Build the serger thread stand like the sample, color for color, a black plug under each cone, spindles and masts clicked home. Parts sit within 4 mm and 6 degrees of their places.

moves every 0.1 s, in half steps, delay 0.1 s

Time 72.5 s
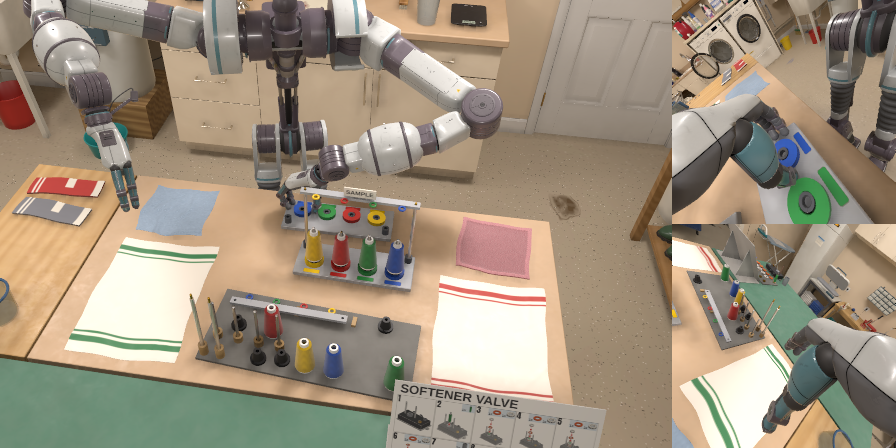C543 R368755555500600500537500407119t521486652i530630654m506630655e298683675 L477828620502600501594499466063t521483653i534401654m509396654e606743623

L500472500m500504500
L500482500t500499500m500504500
hold
hold
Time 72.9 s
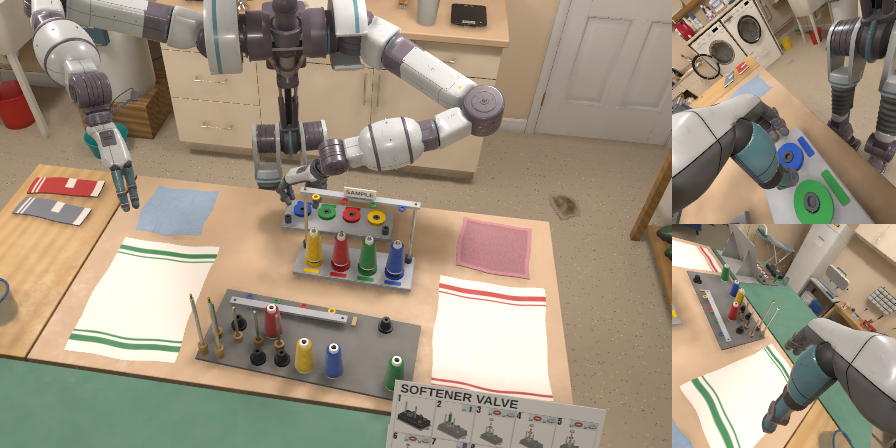C543 R368755555500600500537500407119t521486652i530630654m506630655e298683675 L477823620502600501594499466063t521484653i534401654m509399655e607740623

hold
Lt500502500i498496501m500504499
L500498500t500510501i496487502m498520489
Lt500521501i493477501m498539468
Lt501526498i491478498m500539448
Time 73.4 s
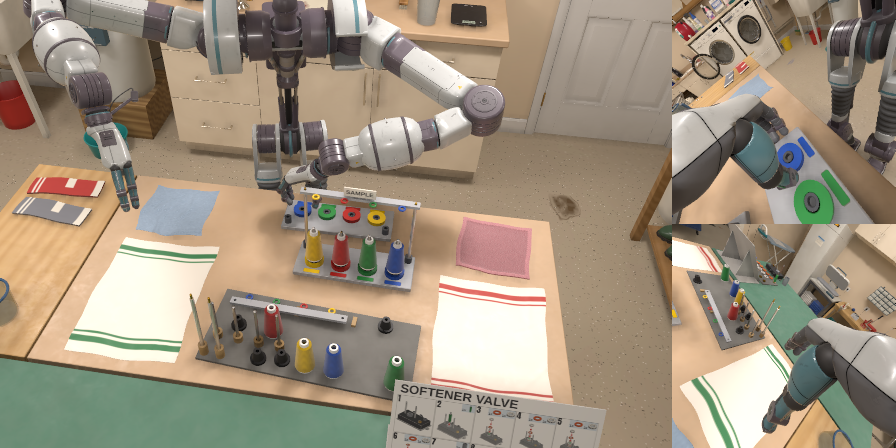C543 R368755555500600500537500407119t521486652i530630654m506630655e298683675 L477823620502600501594499466066t521490654i531392656m508414648e607740623

Lt500520497i492484496m501523457
Lt500511497i497493497m500506473
Li497493498m501503492
Lm500500494
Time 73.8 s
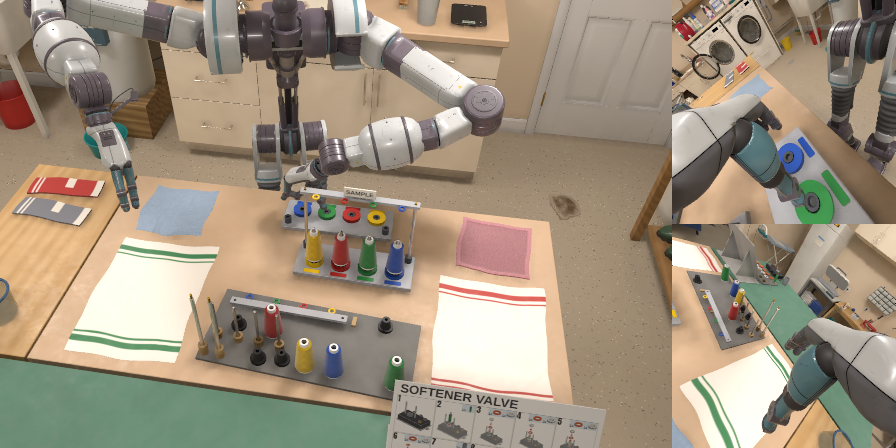C543 R368755555500600500537500407119t521486652i530630654m506630655e298683675 L477823620502600501594499466081t521513652i523376655m508446599e607740623

hold
hold
L500484500t500491502i500510502
L501464498t500487502i500514502
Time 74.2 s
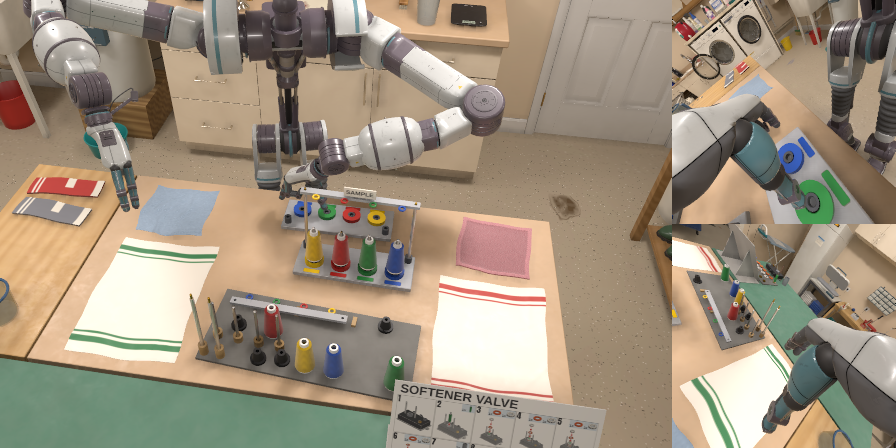C543 R368755555500600500537500407119t521486652i530630654m506630655e298683675 L477823620502600501594499466085t521514651i521370652m508446593e607740623

L498432495500496500500t500485501i500515501e509458499
L497406492500490500500t500488500i500511500e509444499
L492390486498484499500t500490500i500510500e510436502
L489388479498478499500t500490500i500510497e506438500
